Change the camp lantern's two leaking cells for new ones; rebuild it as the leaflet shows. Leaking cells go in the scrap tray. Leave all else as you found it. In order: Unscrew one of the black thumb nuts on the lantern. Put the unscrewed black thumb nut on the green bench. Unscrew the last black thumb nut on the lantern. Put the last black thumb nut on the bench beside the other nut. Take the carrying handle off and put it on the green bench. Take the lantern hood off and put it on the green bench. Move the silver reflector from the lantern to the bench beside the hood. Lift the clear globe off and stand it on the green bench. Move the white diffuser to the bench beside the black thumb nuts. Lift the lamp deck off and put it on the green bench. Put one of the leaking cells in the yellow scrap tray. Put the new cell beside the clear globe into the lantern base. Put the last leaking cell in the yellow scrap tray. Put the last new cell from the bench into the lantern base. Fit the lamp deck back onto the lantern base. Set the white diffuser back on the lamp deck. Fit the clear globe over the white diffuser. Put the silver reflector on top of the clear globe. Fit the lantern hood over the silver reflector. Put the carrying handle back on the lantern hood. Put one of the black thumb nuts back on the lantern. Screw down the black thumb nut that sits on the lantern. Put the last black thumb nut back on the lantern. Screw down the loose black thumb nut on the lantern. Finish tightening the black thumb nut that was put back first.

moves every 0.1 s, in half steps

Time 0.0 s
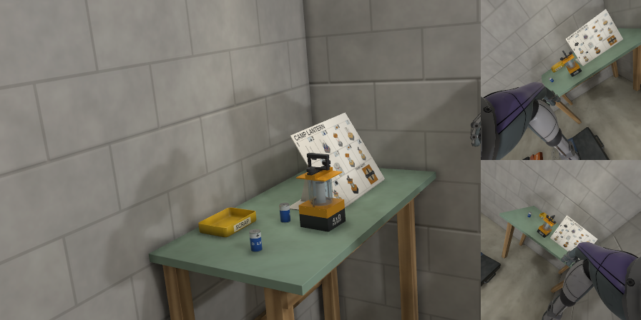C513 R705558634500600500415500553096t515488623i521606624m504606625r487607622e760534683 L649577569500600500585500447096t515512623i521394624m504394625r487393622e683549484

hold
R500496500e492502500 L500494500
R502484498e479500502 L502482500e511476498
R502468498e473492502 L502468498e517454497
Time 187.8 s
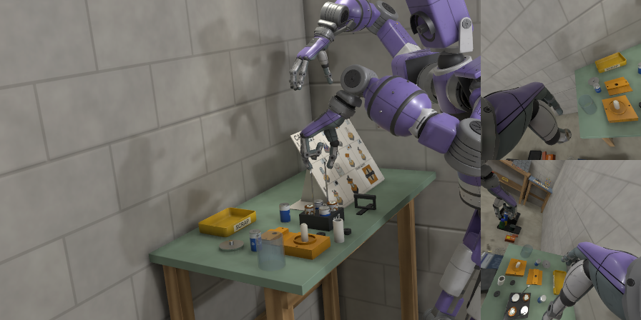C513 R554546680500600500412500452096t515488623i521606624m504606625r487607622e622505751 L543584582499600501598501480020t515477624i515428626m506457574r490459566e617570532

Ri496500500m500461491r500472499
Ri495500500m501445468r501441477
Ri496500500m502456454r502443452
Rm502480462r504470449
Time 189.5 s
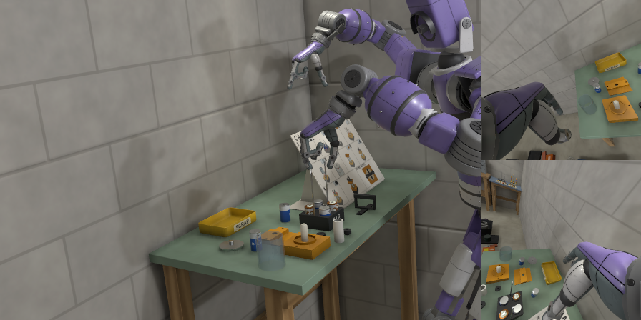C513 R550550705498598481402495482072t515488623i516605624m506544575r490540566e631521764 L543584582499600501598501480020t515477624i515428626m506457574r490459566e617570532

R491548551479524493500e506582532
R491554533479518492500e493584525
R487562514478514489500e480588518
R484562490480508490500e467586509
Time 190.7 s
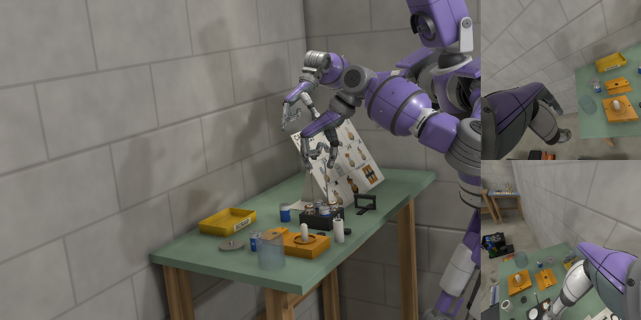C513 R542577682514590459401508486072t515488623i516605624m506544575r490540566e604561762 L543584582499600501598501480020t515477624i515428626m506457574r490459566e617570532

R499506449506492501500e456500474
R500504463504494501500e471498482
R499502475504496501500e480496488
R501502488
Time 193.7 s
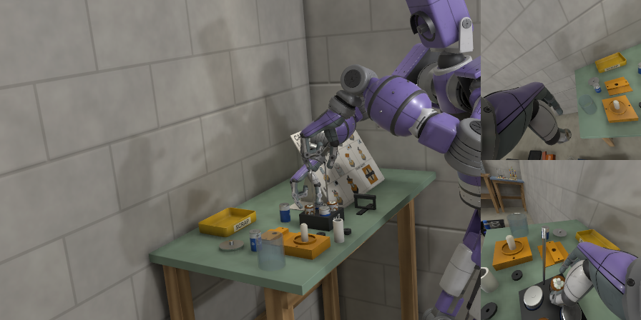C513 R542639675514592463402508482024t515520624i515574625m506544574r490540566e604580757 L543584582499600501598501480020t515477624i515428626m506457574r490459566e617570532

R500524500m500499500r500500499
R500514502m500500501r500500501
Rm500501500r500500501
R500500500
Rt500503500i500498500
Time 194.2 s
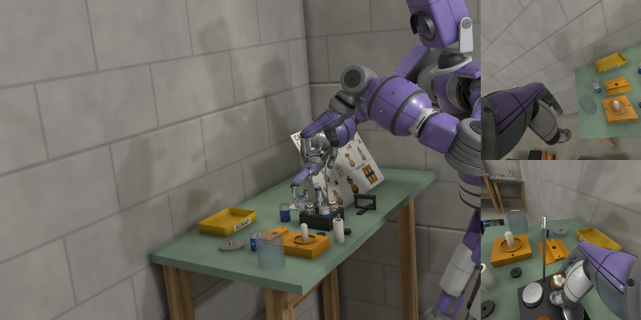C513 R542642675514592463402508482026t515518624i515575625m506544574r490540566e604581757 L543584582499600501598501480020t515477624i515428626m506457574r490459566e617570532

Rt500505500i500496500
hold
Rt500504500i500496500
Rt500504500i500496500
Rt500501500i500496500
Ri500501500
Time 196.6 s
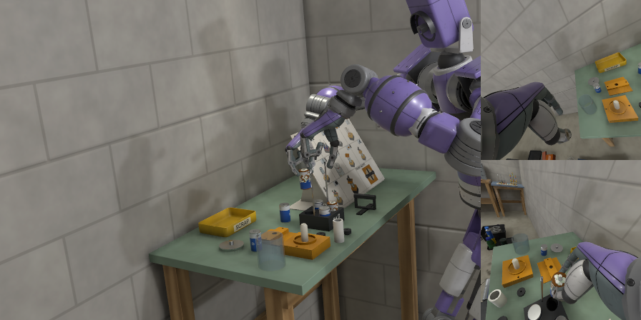C513 R540610675514592463402508483015t515527624i515569625m506545563r490543556e601570759 L543584582499600501598501480020t515477624i515428626m506457574r490459566e617570532

R444456503500526500500
R438484503500532500500
R434502504500534500500
R434516502500536500500e465512470
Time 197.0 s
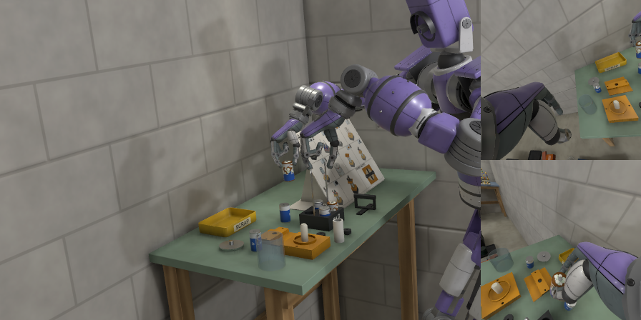C513 R526605676506592461400509505015t515527624i515569625m506545563r490543556e594572753 L543584582499600501598501480020t515477624i515428626m506457574r490459566e617570532

R434524502500536502500
R434528502500536502500
R438528503502536500500
R436528503502538500500
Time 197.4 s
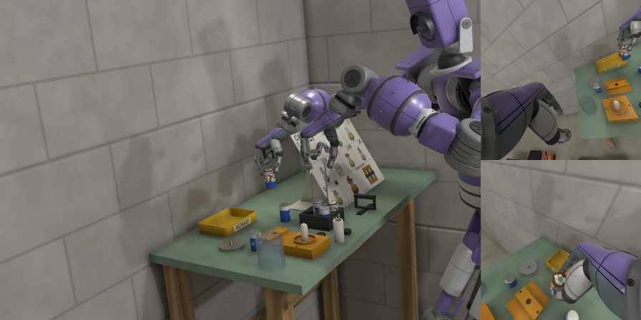C513 R512610676495592460405509531015t515527624i515569625m506545563r490543556e586576745 L543584582499600501598501480020t515477624i515428626m506457574r490459566e616570532

R434528502500538502500
R434528502500536502500
R438528503502536500500
R436528503502536500500t501517495i503481494r500501500
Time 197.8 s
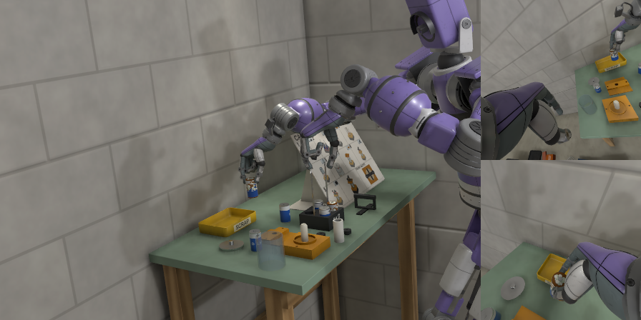C513 R497616677485592463418509556015t515527624i515569625m506545563r490543556e579579734 L543584582499600501598501480020t515477624i515428626m506457574r490459566e616570532

R436528501502536502500
R436530501502536502500
R436530503500536502500
R436534501500536500500
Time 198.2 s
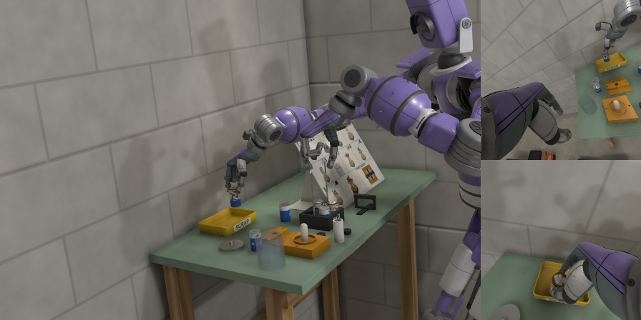C513 R482622678475592468436509576016t515526624i515568625m506545563r490543556e572580719 L543584582499600501598501480020t515477624i515428626m506457574r490459566e616570532

R443536500502534500500e470482410
R457532501502524502500e478478430
R475524503502512502500e488484459
R489518502
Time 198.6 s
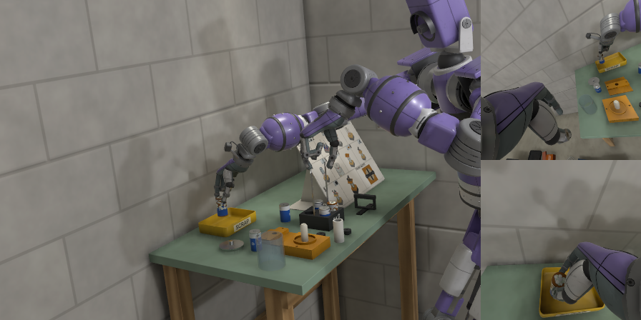C513 R473630678470592474450509586016t515526624i515568625m506545563r490543556e567577704 L543584582499600501598501480020t515477624i515428626m506457574r490459566e617570532

hold
hold
hold
hold
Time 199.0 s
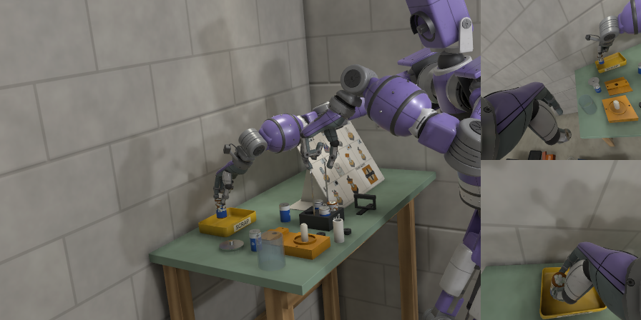C513 R472630678470592474450508586016t515526624i515568625m506545563r490543556e567577703 L543584582499600501598501480020t515477624i515428626m506457574r490459566e617570532

R500518500
R500538500
R500550498
R498546500e501508476
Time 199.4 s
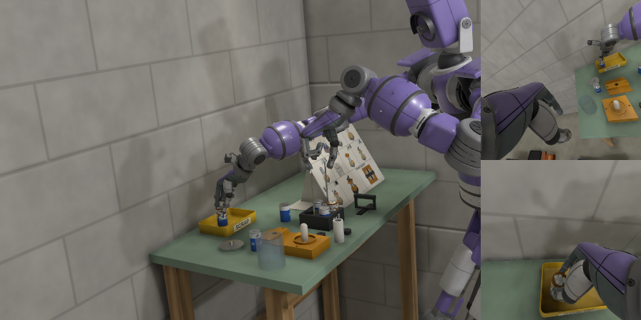C513 R472639678470592474450508586016t515526624i515568625m506545563r490543556e567579700 L543584582499600501598501480020t515477624i515428626m506457574r490459566e617570532

R500536500e498502481
R500520502e501502488
R500508500e499504494
R500502500e498502498
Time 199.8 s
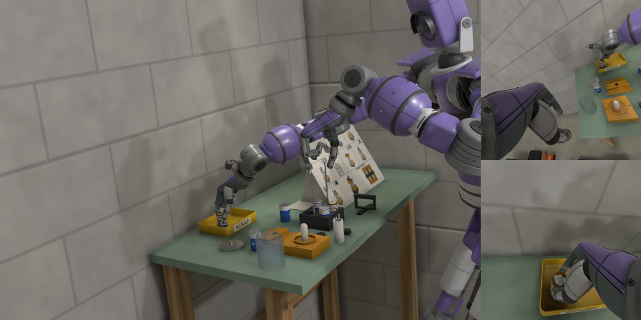C513 R472642678470592474450508586016t515526624i516568625m506545563r490543556e568580697 L543584582499600501598501480020t515477624i515428626m506457574r490459566e617570532

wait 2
Rt501510498i501491498
Rt500501500i500500501
Rt500499500i500501500
Rt500499500i500501500
Rt500498500i500502500
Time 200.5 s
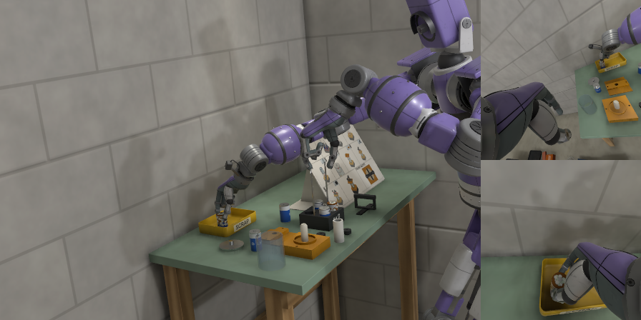C513 R472643678470592474450508586019t515524624i515570625m506545563r490543556e567580697 L543584582499600501598501480020t515477624i515428626m506457574r490459566e617570532

Rt500498500i500503500
Rt500494500i500505500m500499504r500498504
Rt500495500i500503500m500500506r500497506
Rt500497500m500500506r500497507
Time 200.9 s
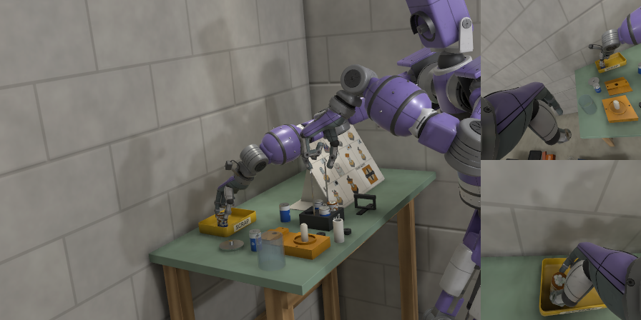C513 R472643678470592474450508586026t515518624i515574625m506544568r490541561e568580697 L543584582499600501598501480020t515477624i515428626m506457574r490459566e617570532

Ri499501500m500500506r500499505
Rm500499505r500500504
Ri500501500
R500490500
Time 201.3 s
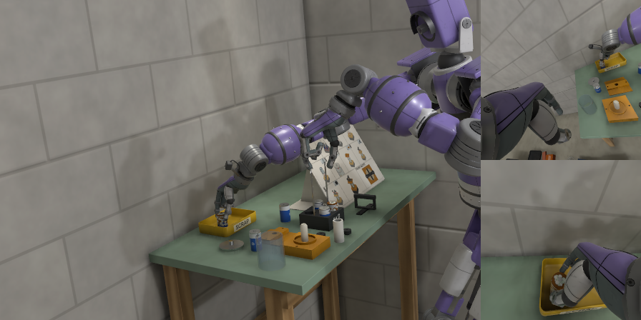C513 R472642678470592474450508586027t515518624i515576625m506544573r490540566e568580697 L543584582499600501598501480020t515477624i515428626m506457574r490459566e617570532

R500472500m500500501
R506454493500502500500t500499500i500501500
R512442480500504500500
R525448460500506500500
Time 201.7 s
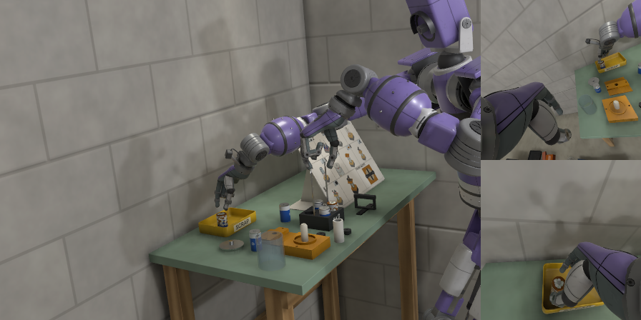C513 R474632675469592475452508587028t515517624i515576625m506544574r490540566e567577701 L543584582499600501598501480020t515477624i515428626m506457574r490459566e617570532

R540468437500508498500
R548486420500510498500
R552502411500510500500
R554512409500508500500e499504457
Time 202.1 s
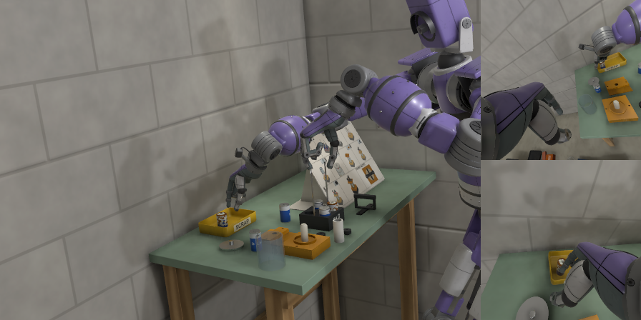C513 R485630658467592477458508591028t515517624i515576625m506544574r490540566e566576698 L543584582499600501598501480020t515477624i515428626m506457574r490459566e617570532

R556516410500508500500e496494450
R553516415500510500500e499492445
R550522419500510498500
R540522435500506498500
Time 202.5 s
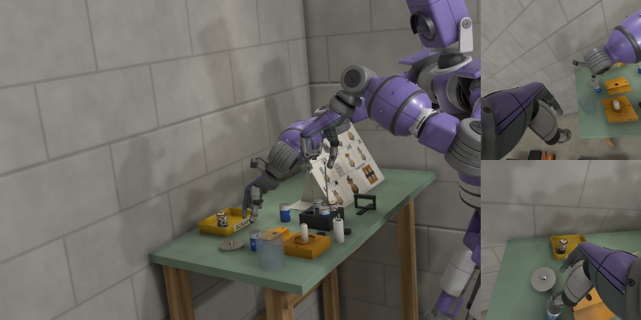C513 R496634640466592479465508593028t515517624i515576625m506544574r490540566e567576686 L543584582499600501598501480020t515477624i515428626m506457574r490459566e617570532

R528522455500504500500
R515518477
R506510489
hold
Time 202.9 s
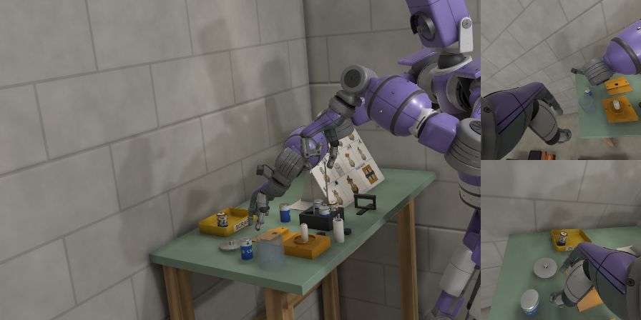C513 R499637635465592480466508594028t515517624i515576625m506544574r490540566e568578680 L543584582499600501598501480020t515477624i515428626m506457574r490459566e617570532

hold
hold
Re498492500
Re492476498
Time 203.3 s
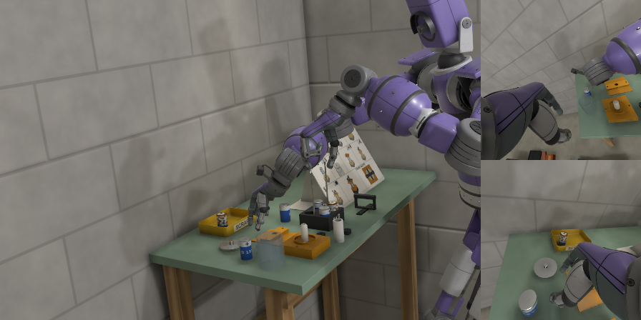C513 R499637635465592480466508594028t515517624i515576625m506544574r490540566e568577680 L543584582499600501598501480020t515477624i515428626m506457574r490459566e617570532

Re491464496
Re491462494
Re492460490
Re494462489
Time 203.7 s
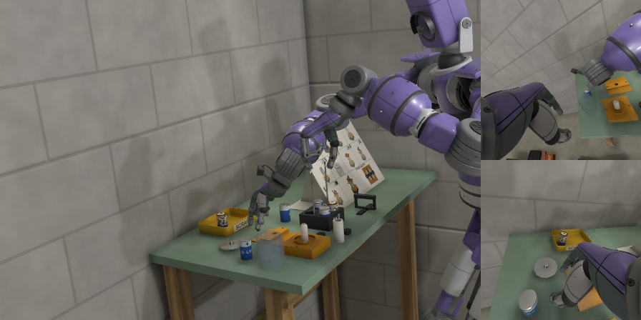C513 R499637635465592480466508594028t515517624i515576625m506544574r490540566e566570679 L543584582499600501598501480020t515477624i515428626m506457574r490459566e617570532

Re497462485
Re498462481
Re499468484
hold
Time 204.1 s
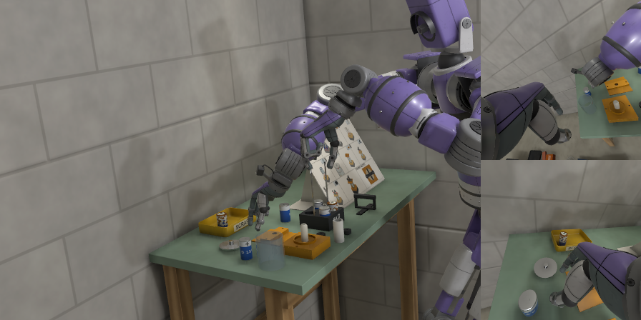C513 R499637635465592480466508594028t515517624i515576625m506544574r490540566e566562675 L543584582499600501598501480020t515477624i515428626m506457574r490459566e617570532

R500498500
hold
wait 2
R498494498500486500500
R497488495500472500500e492492537
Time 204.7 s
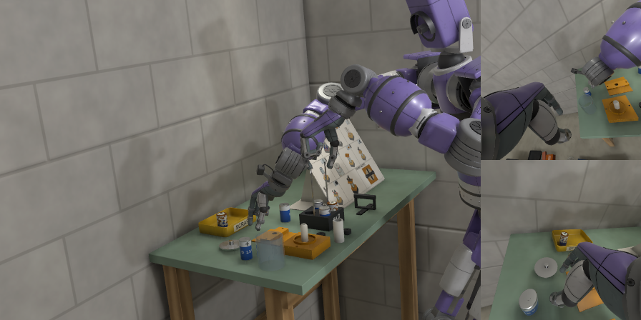C513 R498637635466592478462508592028t515517624i515576625m506544574r490540566e565561676 L543584582499600501598501480020t515477624i515428626m506457574r490459566e617570532

R493488492500466500500
R490492490500464500500
R491492486500462500500
R491494486498462500500
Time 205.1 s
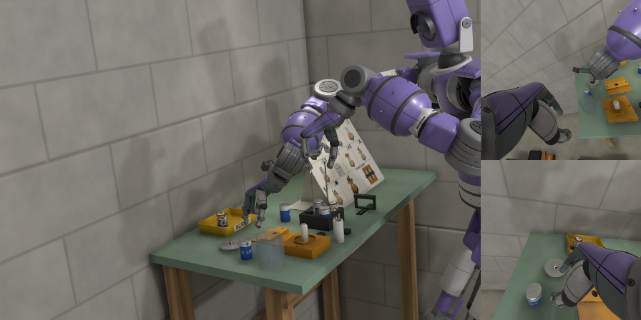C513 R497634632473592471439507579028t515517624i515576625m506544574r490540566e564559683 L543584582499600501598501480020t515477624i515428626m506457574r490459566e617570532

R491498486498464500500
R491500486500464500500
R489500485500464500500
R489498485500464500500
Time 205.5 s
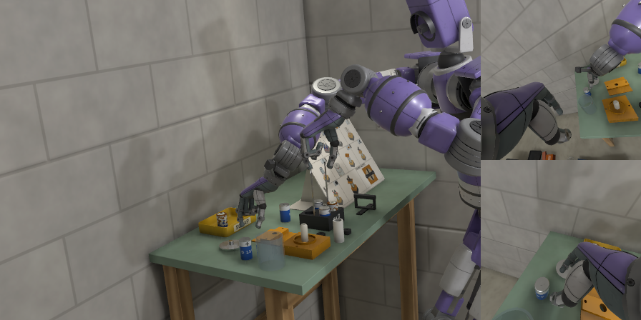C513 R496634629482592465422508562028t515517624i515576625m506544574r490540566e563558688 L543584582499600501598501480020t515477624i515428626m506457574r490459566e617570532

R489500485500466500500
R489500485498464500500
R491502486498464500500
R491504486500464500500
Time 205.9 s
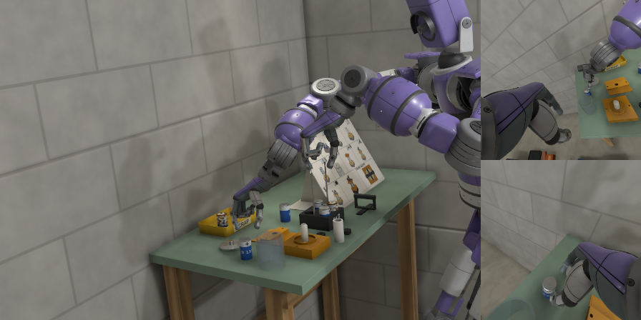C513 R493634625493592461407508535028t515517624i515576625m506544574r490540566e563559690 L543584582499600501598501480020t515477624i515428626m506457574r490459566e617570532

R491506484500464500500
R491508484498464500500
R492510490498466500500
R493512494500470500500
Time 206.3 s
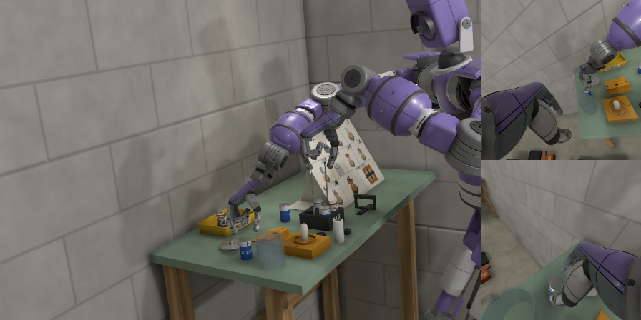C513 R492636622505592460401509509028t515517624i515576625m506544574r490540566e564563690 L543584582499600501598501480020t515477624i515428626m506457574r490459566e617570532

R497506497500482502500
R500504498500492502500
hold
hold
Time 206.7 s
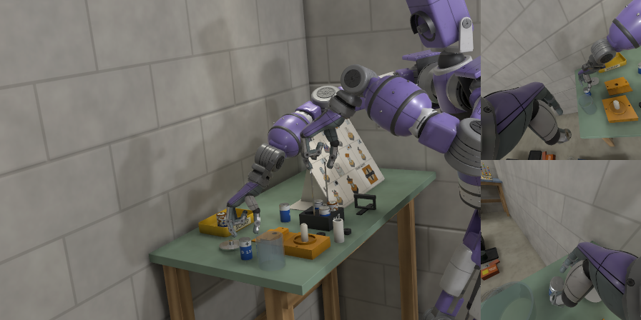C513 R492637622507592461400508500028t515517624i515576625m506544574r490540566e564565690 L543584582499600501598501480020t515477624i515428626m506457574r490459566e617570532

R497506497t501501500i500499500
R493514492
R495528495t500501500
R498536498
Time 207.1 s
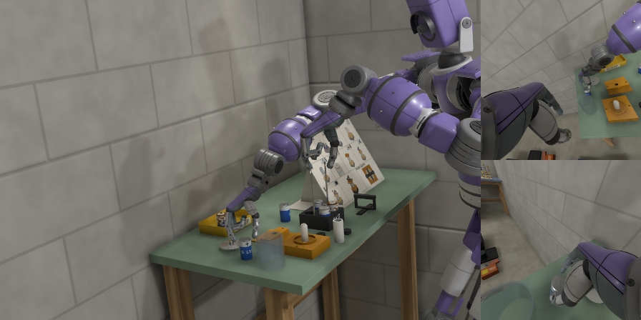C513 R491641621507592461400508500027t515518624i515576625m506544574r490540566e565568687 L543584582499600501598501480020t515477624i515428626m506457574r490459566e617570532

R500526500
hold
hold
Rt500502500i500498500
Rt500505500i500495500
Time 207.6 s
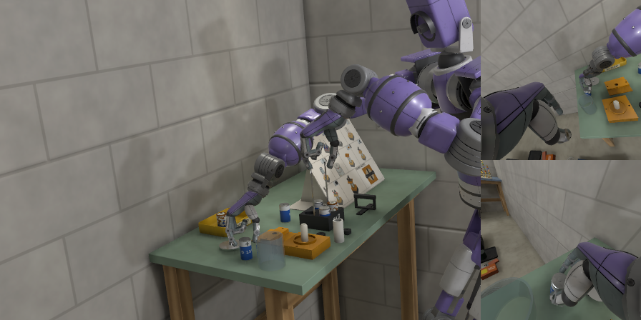C513 R491643621507592461400508500025t515519624i515574625m506544574r490540566e565570686 L543584582499600501598501480020t515477624i515428626m506457574r490459566e617570532

hold
Rt500504500i500495500
Rt500504500i500495500
Rt500504500i500495500
Rt500501500i500499500
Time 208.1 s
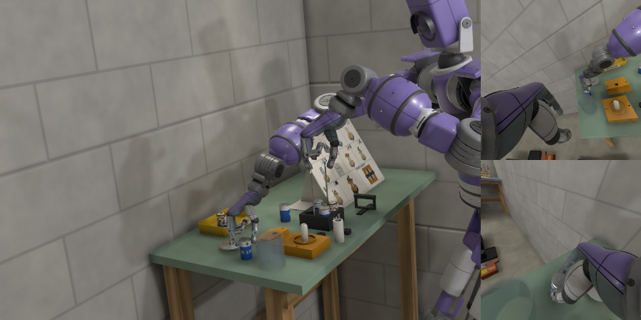C513 R491643621507592461400508500018t515524625i515569626m506544574r490540566e565570686 L543584582499600501598501480020t515477624i515428626m506457574r490459566e617570532

Rt501506498i501494498m500500499r500500499
Rt501512497i502488497m500500497r500500497
Rt501515496i502485496
Rm500500497r500500497
Rm500500497r500500497
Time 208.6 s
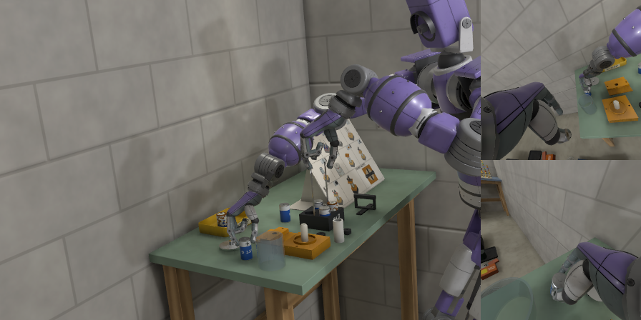C513 R491643621507592461400508500016t515525624i516568625m507544570r490540562e565570686 L543584582499600501598501480020t515477624i515428626m506457574r490459566e617570532

Rm500500497
Rm500500497r500500497
hold
R500498500t502516496i502484495m500500497r500501497
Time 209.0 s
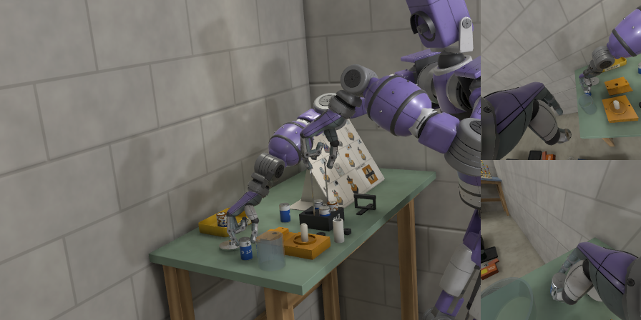C513 R491643621507592461400508500016t515525624i516568625m507544567r490540559e565570686 L543584582499600501598501480020t515477624i515428626m506457574r490459566e617570532

R500486502t502518496i502482495m500500497
R498472510m500500497r500501498
R498458538500498498500t502518495m500501498r500501499
R498454567500496498500r500501499
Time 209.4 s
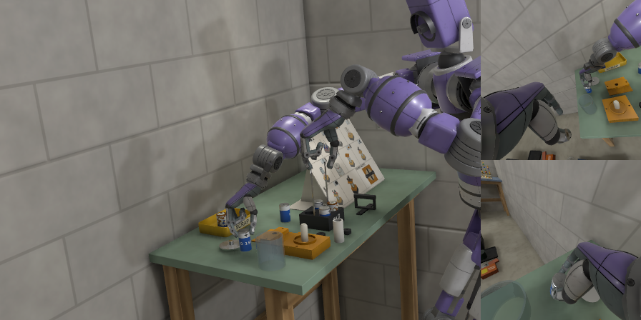C513 R490637626508592461400508500015t515526624i515568625m507544563r490542556e564566691 L543584582499600501598501480020t515477624i515428626m506457574r490459566e617570532

R498458587500494500500m500501499r500501499
R497464602500494500500
R498468608500494500500
R502472607498494500500e518478588
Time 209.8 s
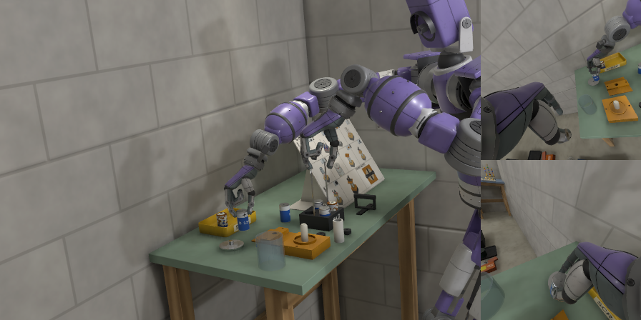C513 R490630648509592461400508495016t515526624i515568625m507545563r490543556e565560710 L543584582499600501598501480020t515477624i515428626m506457574r490459566e617570532

R514472607500494500500e526476591
R530468600500494498500
R551468586500494498500
R569466572500494500500
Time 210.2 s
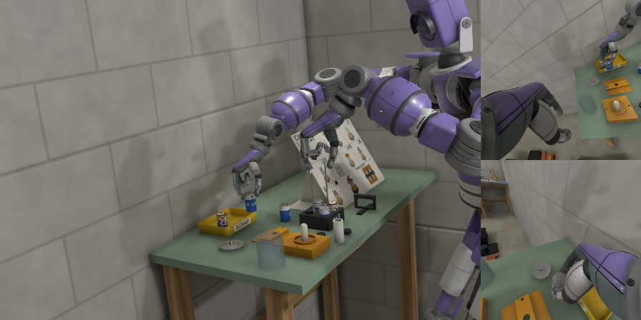C513 R498623669510592462401507491016t515526624i515568625m507545563r490543556e573555731 L543584582499600501598501480020t515477624i515428626m506457574r490459566e617570532

R588468549
R600470529500494498500
R605476514
R607480506498494498500
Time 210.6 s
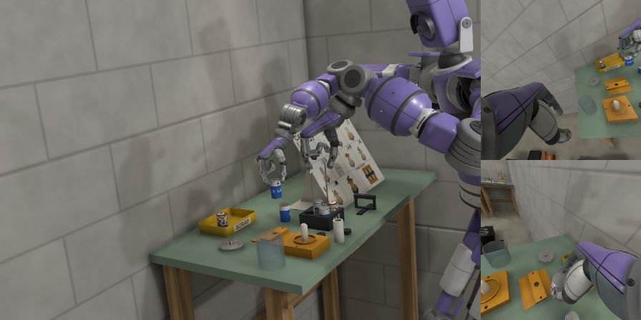C513 R520617675511592462401507488016t515526624i515568625m507545563r490543556e586550748 L543584582499600501598501480020t515477624i515428626m506457574r490459566e617570532

R606492502498494498500e553496548
R602510499500494498500
R582540499500494498500
R555560499500494498500
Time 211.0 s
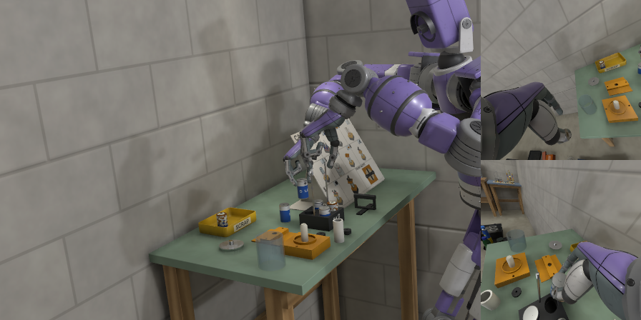C513 R539622675513592463402507484016t515526624i515568625m507545563r490543556e596552757 L543584582499600501598501480020t515477624i515428626m506457574r490459566e617570532

R531562500
R512546501
R502526498500498500500
hold
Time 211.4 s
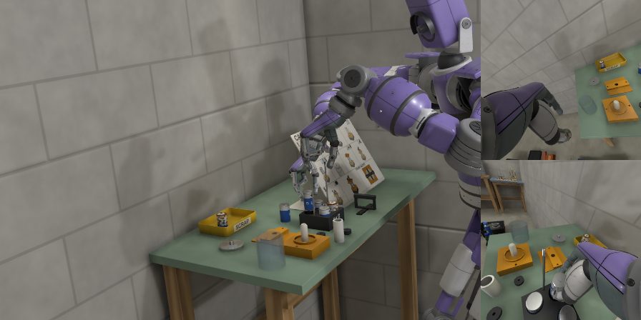C513 R542630675514592463402508482016t515526624i515568625m507545563r490543556e596556757 L543584582499600501598501480020t515477624i515428626m506457574r490459566e617570532

R500502500
hold
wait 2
R502502498
R503506497
